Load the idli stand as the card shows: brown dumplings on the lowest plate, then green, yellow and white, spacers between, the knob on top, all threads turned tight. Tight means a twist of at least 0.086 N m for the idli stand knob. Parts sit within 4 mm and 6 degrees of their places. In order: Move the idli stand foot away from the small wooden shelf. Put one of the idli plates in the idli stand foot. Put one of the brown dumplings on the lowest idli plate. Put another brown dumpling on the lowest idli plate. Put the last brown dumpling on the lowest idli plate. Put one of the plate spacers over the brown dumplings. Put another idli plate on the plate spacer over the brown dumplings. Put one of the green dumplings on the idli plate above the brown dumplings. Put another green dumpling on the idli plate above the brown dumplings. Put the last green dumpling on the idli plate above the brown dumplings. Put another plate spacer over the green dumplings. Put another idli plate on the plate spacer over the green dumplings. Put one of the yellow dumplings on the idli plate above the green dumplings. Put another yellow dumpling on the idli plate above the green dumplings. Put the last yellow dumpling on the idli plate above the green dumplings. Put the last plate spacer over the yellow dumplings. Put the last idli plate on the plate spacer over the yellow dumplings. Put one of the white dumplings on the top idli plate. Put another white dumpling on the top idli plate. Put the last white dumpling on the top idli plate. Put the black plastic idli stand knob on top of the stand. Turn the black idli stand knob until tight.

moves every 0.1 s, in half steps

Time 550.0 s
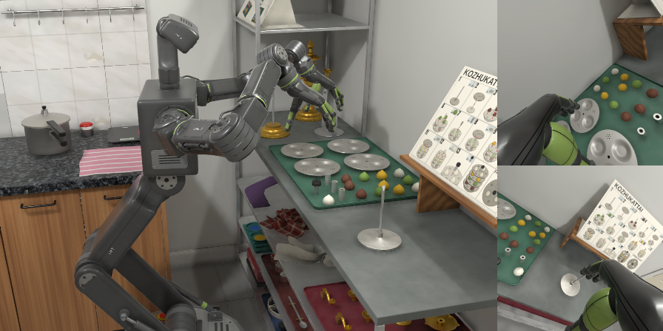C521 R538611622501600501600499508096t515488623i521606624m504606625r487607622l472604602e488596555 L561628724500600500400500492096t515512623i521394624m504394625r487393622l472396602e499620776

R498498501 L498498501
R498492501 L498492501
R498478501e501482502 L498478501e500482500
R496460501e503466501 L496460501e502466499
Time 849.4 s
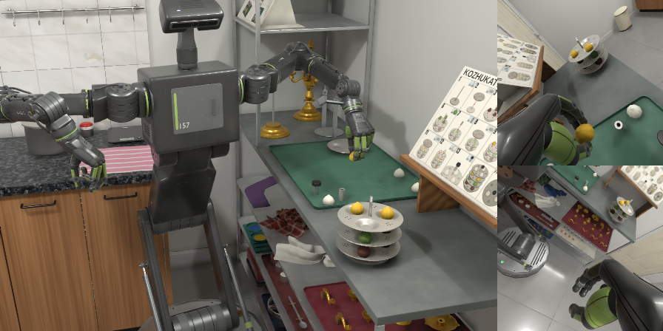C521 R391636582478597496596522516018t515531624i523563626m506563625r490540566l479539560e327597627 L580654678502600497478503597024t515474624i524435625m507436625r490458557l478458551e541591767

L409454460499534503500
L419458441501536502500
L437466421501536502500e561512464
L452474405501534502500e587522443
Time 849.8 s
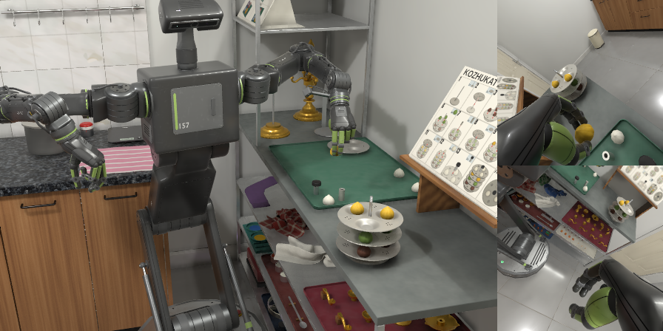C521 R391636582478597496596522516018t515531624i523563626m506563625r490540566l479539560e327597627 L564645665501600497504503600023t515473624i524434625m507435625r490458556l478458551e545591764

L470480396501524502500
L482486391499512503500
L492492390498496501500
L498496389500482500500
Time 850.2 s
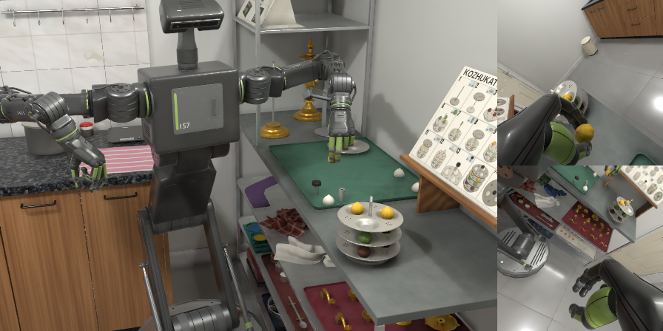C521 R391636582478597496596522516018t515531624i523563626m506563625r490540566l479539560e327597627 L560643645500600497510503599023t515473624i524434625m507435625r490458556l478458551e565596745

L505498391500478500500
L509500389499478498500
L514502392499478498500
L518504392497480499500t503490498r500499500
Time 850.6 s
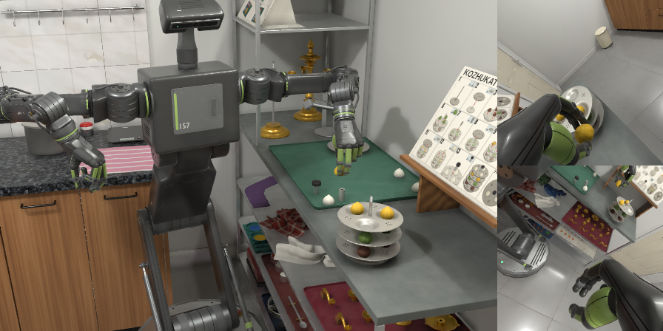C521 R391636582478597496596522516018t515531624i523563626m506563625r490540566l479539560e327597627 L562643618500600498493502600023t515473624i524435625m507435625r490458556l478458551e578604721

L523504393497482499500e520524391
L523506394499482498500e511518389
L525506394499482498500e502514390
L529510397499484498500
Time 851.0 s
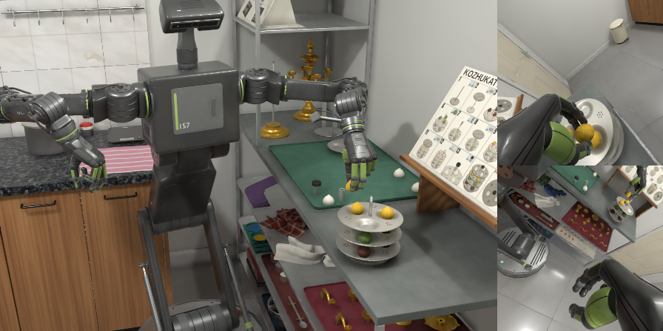C521 R391636581478597496596522516018t515531624i523563626m506563625r490540566l479539560e327597627 L567645595500600498480502598023t516473624i524434625m507436625r490457556l478458551e580608696

L530510400499486498500
L527508410499486498500
L523506433499488496500
L518504457
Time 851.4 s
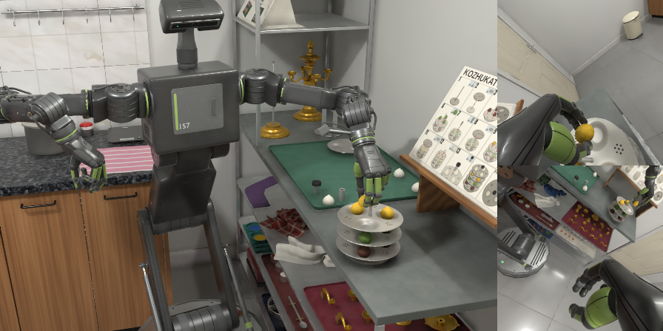C521 R391637581478597496596522516018t515531624i523563626m506563625r490540566l479539560e327596627 L572647577501600498472502596023t516473624i524434625m507436625r490457556l478458551e577611678

L510502481497496499500
L506498498
hold
Lt500490497m500503499
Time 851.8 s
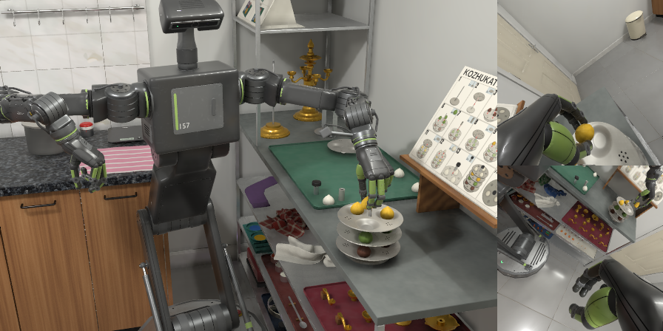C521 R391636582478597496596522516018t515531624i523563626m506563625r490540566l479539560e327596627 L572647575501600497470503595023t516473624i524434625m507436625r490457556l478458551e576611675

hold
hold
L501500504
L502500506
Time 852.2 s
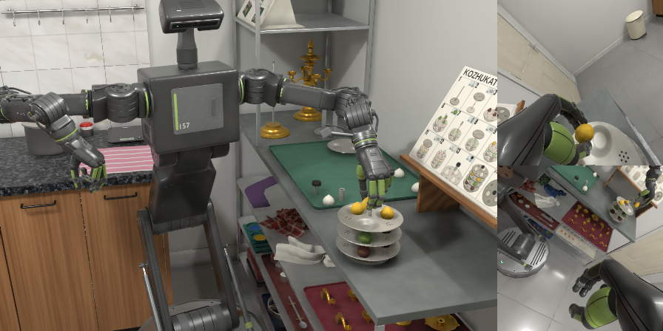C521 R391636581478597496596522516018t515531624i523563626m506563625r490540566l479539560e327596627 L573647575501600497470503595023t515473624i524434625m507435625r490457556l478458551e576611675

hold
hold
hold
L499512503
L497528503500502500500
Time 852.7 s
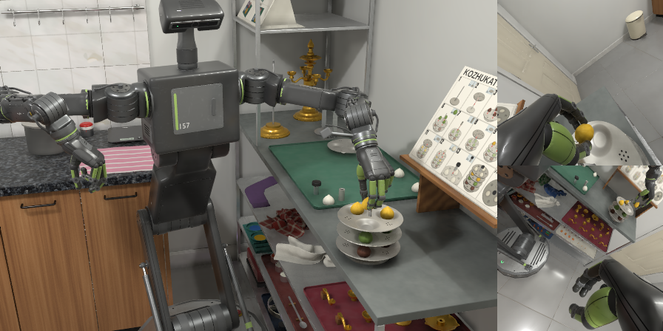C521 R391636581478597496596522516018t515531624i523563626m506563625r490540566l479539560e327596627 L573648575501600497470503595023t515473624i524434625m507435625r490457556l478458551e576612676

L497540503
L501544502
L501542502t502491498i499507498
L499530503
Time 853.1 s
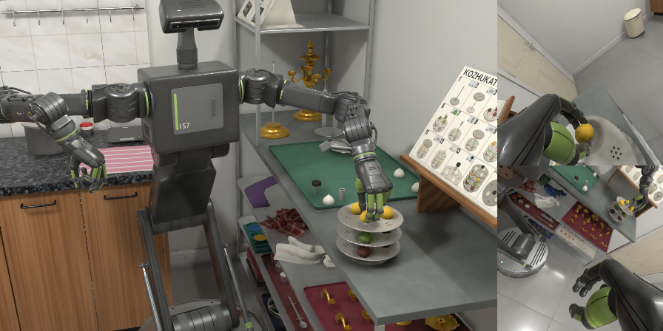C521 R391636581478597496596522516018t515531624i523563626m506563625r490540566l479539560e327596627 L572658576501600498471503596023t515473624i524434625m507435625r490457556l478458551e576615676

L501514502
L501504502t502493498i499505498m500503499
Lt500497500i500502500m500501500
L499498503t500501500i500499500m500499500
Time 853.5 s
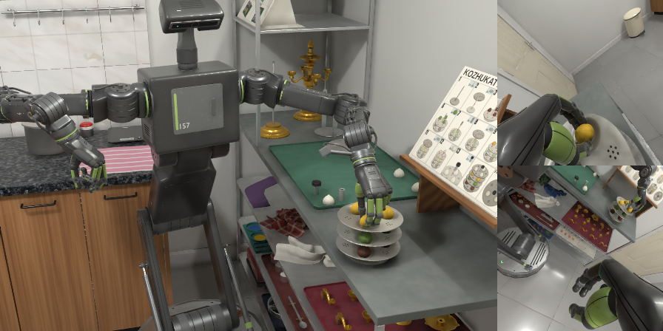C521 R391636581478597496596522516018t515531624i523563626m506563625r490540566l479539560e327596627 L572660575501600497471503596024t516474624i524435625m507436625r490457556l478458551e576616677

Lt500502500i500497500m500497500
hold
hold
Lt500503500i500498500m500498500
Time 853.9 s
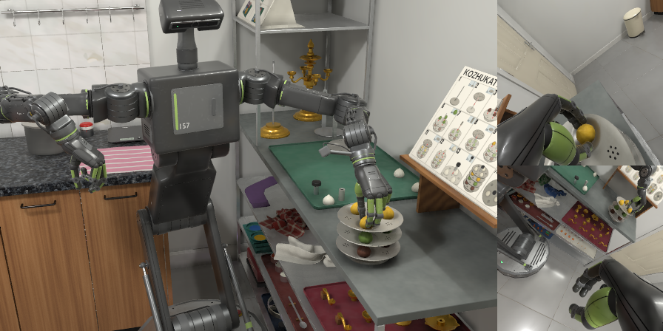C521 R391636581478597496596522516018t515531624i523563626m506563625r490540566l479539560e327596627 L572660575501600497471503596028t515475624i524432625m507433625r490457556l478458551e576616677

L501494502t500502500
L501492502t500504500i500495500m500494500r500501501l500501501
L499490503r500500503l500502504
L499488503r500501504l500501503
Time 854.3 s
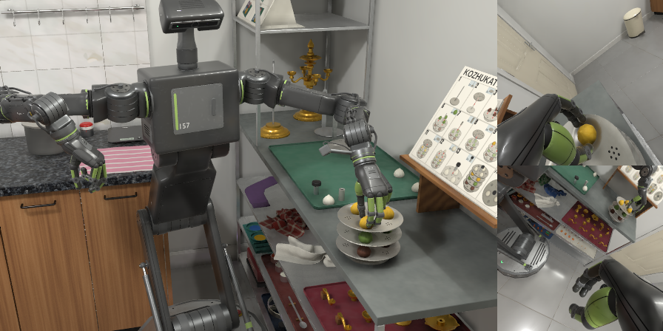C521 R391636581478597496596522516018t515531624i523563626m506563625r490540566l479539560e327596627 L572659575501600497471503596036t515479624i524427625m507428625r490458557l478459553e576616677

Lr500501503l501501505
Lr500503504l501501504
Lr500502504l501501504
Lr500502503l500500502
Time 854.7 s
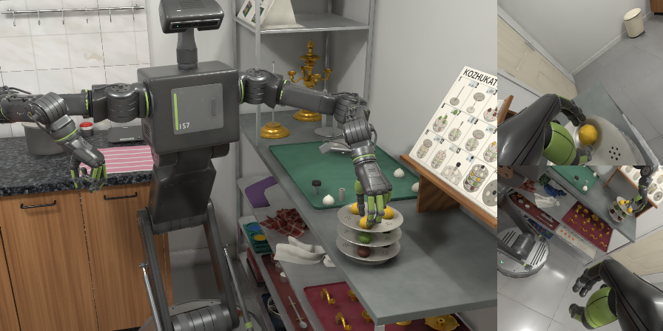C521 R391636581478597496596522516018t515531624i523563626m506563625r490540566l479539560e327596627 L572658575501600497471503596038t515479624i524426625m507426625r490460563l479461558e576616677

L501494502r500500502l500500502
L501480502r500500502l500500501
L500462506r500499502e504478499
L503442525500504500500t500496500i500502500m499502500r500499501l500500499
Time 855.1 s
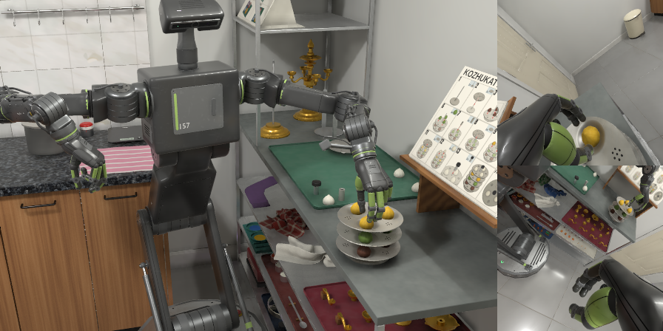C521 R391636581478597496596522516018t515531624i523563626m506563625r490540566l479539560e327596627 L572656575501600497471503596038t515479624i524426625m507426625r490460565l479461560e576614677

L505434547500506500500t500501500i500499500m499500500l501500500
L507444574500510500500t500497500i500502500m500502500
L511458594499514503500t500501500i500501500m500501500l500500501
L512468603499516503500i500501500
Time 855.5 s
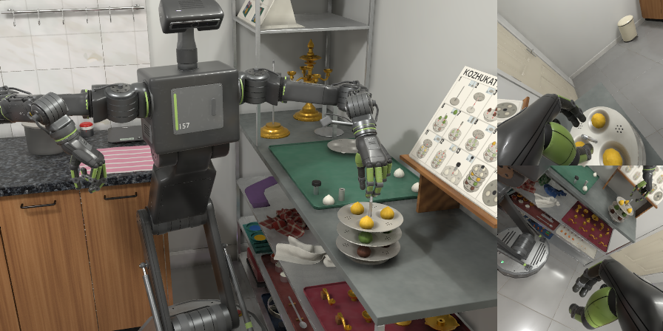C521 R391636581478597496596522516018t515531624i523563626m506563625r490540566l479539560e327596627 L574643590501600497478504598035t515478624i524428625m506428625r490459566l479461560e580609690

L513468605500516500500
L512470603500514500500m500499500
L510476603501514502500
L506488605501516502500
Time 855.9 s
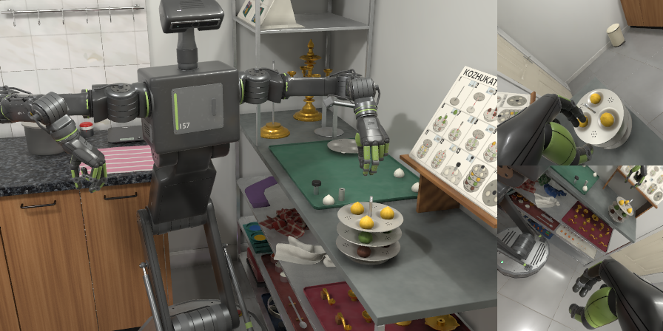C521 R391636582478597496596522516018t515531624i523563626m506563625r490540566l479539560e327597627 L576638609501600496487504599036t515479624i524428625m506428625r490459566l478461560e579605712

L503500606501516502500
L501512607500516500500
L497526604500514500500
L496538600501508502500e450470597
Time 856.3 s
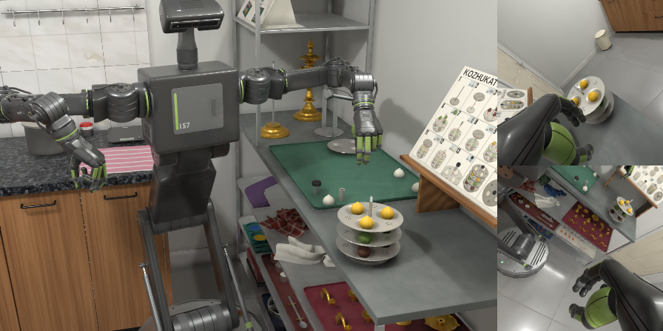C521 R391636582478597496596522516018t515531624i523563626m506563625r490540566l479539560e327597627 L577639631501600496499504600036t515479624i524428625m506427625r490459566l478461560e572598735

L494544595e445472586
L492552589e445474573
L490560585e444476567
L489562582500498500500
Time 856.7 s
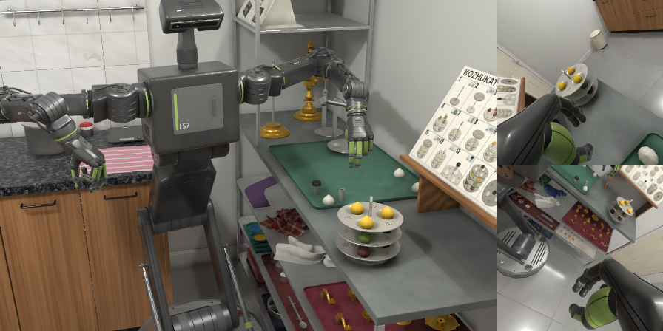C521 R391636582478597496596522516018t515531624i523563626m506563625r490540566l479539560e327597627 L575651653500600496501504600036t515479624i524428625m506427625r490459566l478461560e560593752

L488564580
L488566573
L489562564
L492548546
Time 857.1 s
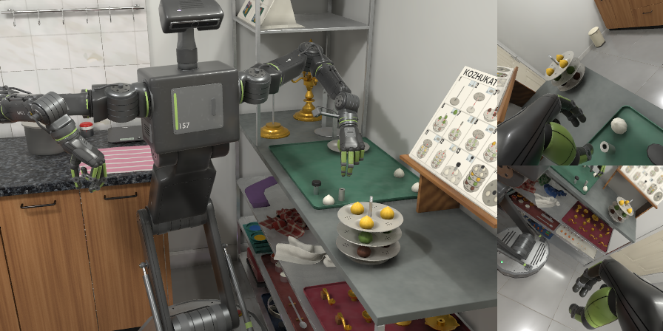C521 R391636582478597496596522516018t515531624i523563626m506563625r490540566l479539560e327597627 L573665669500600496500504600036t515479624i524428625m506427625r490459566l478461560e550590760

L494532530500498500500
L499516513
hold
hold
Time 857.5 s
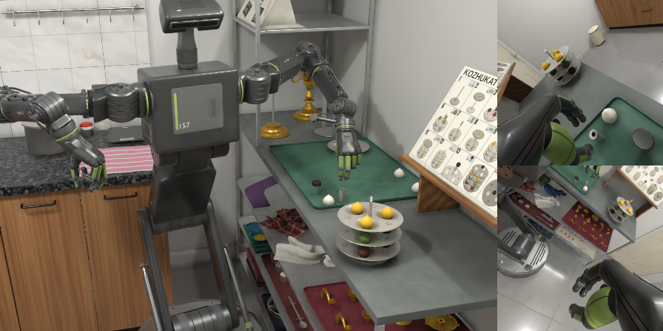C521 R391636582478597496596522516018t515531624i523563626m506563625r490540566l479539560e327597627 L572670673500600495500505600036t515479624i524428625m506427625r490459566l478461560e548590762

L500498500
L500500500
L500512496
L500524489
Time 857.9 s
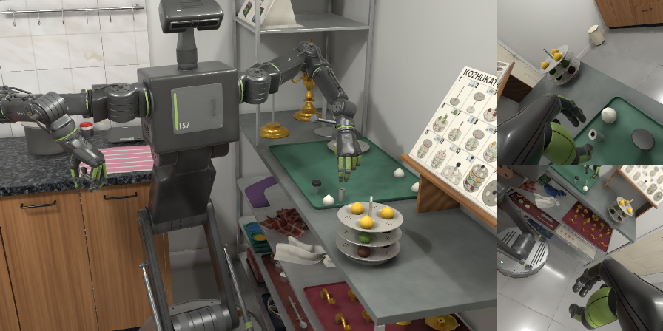C521 R391636582478597496596522516018t515531624i523563626m506563625r490540566l479539560e327597627 L572671673501600495500505600036t515479624i524428625m506427625r490459566l478461560e549590762

L499538487501502502500
L500546489
L500544496
L500532500t500496500i500504500m500505500
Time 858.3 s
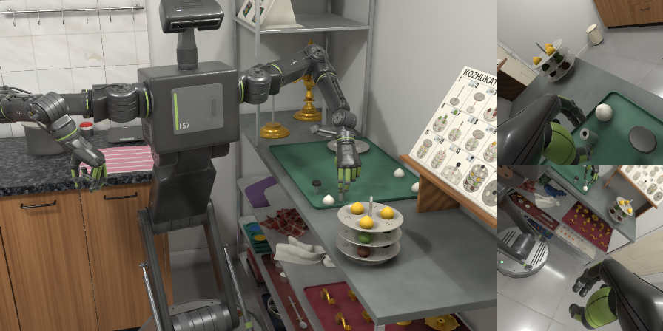C521 R391636582478597496596522516018t515531624i523563626m506563625r490540566l479539560e327597627 L572679671499600496501504600036t515479624i524428625m506427625r490459566l478461560e554592757

L500516500
L499506498i500504500
L500502500t500497500i500504500m500505500
L500502500i500504500
